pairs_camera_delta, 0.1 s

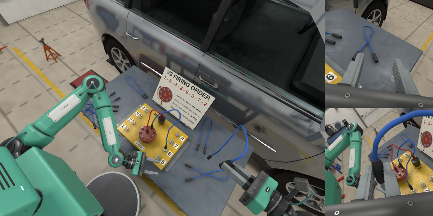R 206 180 460, -63 -51 59, 76 -24 60, 15. L -31 306 752, 92 30 26, -12 84 -53, 46. Base. Camera 1023, 6 -53 -85

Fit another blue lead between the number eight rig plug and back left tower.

R: position x=-50 y=+11 z=-2 rotation rx=+0.0 ry=-0.2 rz=-0.2 grip=-15 | L: position x=+21 y=+9 z=-12 rotation rx=+0.5 ry=+0.3 rz=-1.3 | base forward=+0 left=+0 turn_left=+0.0
